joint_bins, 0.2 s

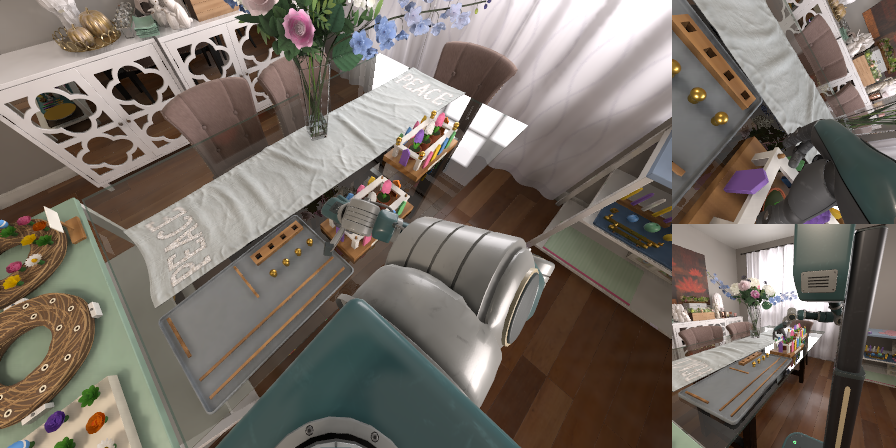R joints -33 41 5 132 8 -65 21, 342 -316 135, 0 -29 -96, 100 3 -1, 71, tips 15 -2 125, 19 97 126, 3 70 119, -9 40 66, -21 39 59. Torso joints 810. Base. Head -46 60. Camera 96 -52 754, 34 -35 -87, -72 -69 0

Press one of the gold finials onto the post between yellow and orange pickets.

128 128 128 128 128 128 128 255 128 127 129 130 130 128 129 134 127 128 128 128 128 128 128 128 128 128 128 128 128
